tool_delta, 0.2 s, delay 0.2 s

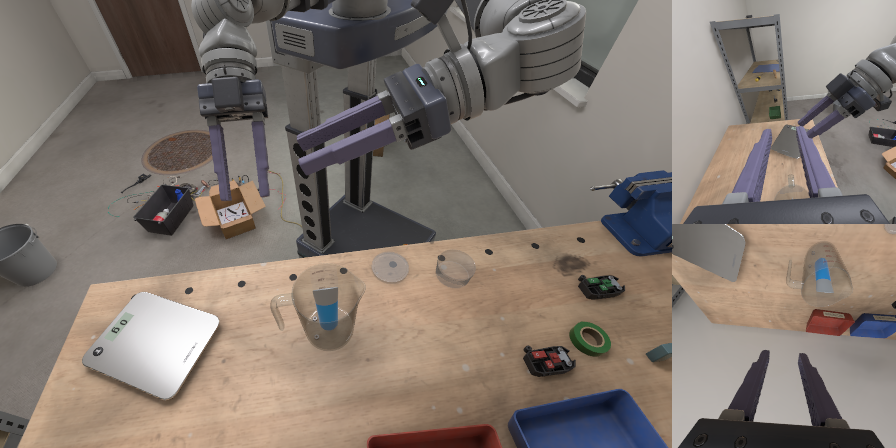R -132 284 327, 8 71 -70, 99 1 12, 40. L -34 201 293, -93 36 -12, -13 0 99, 34. Camera 1519, -2 74 68, 100 3 0

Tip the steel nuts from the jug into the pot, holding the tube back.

R514500514 L484500506500500500500
